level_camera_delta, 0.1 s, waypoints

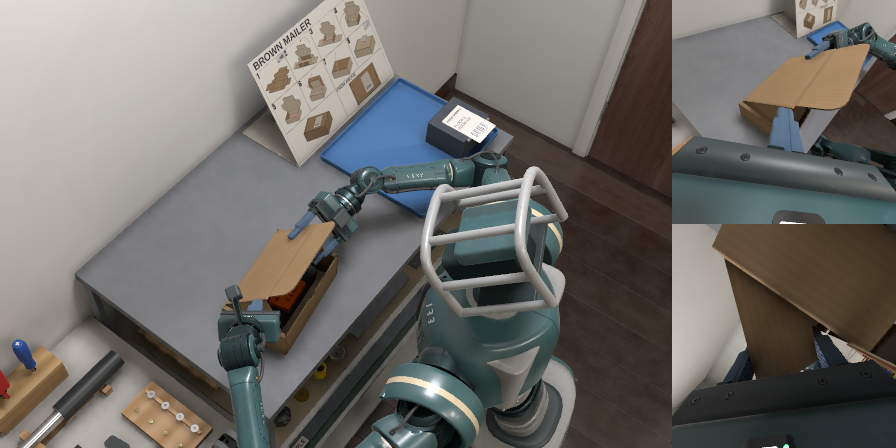R -43 1543 1081, -66 23 -72, 61 72 -32, 69. L -132 1462 880, 7 58 81, 100 -7 -4, 0. Base. Camera 1666, 1 80 60, 100 -2 0

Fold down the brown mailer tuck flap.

R500499499500500500494 L511463513480475498500 B500500500
